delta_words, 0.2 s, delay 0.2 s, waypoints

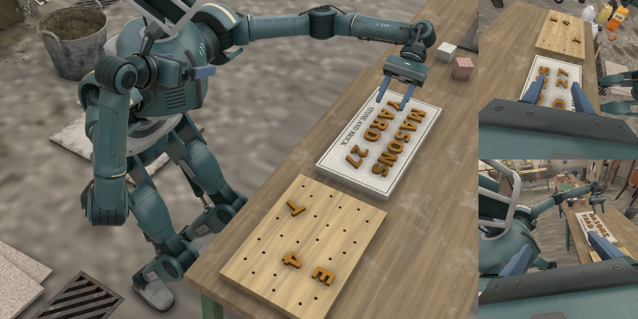R -106 646 975, 57 38 73, 81 -13 -56, 110. L 411 873 1144, -45 58 -68, -84 -1 54, 53. Base. Camera 1020, 0 69 72, 100 -1 0

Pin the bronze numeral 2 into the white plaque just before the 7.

R right 0 L right 5 up 7 away 3 tipnear 1 B500499500
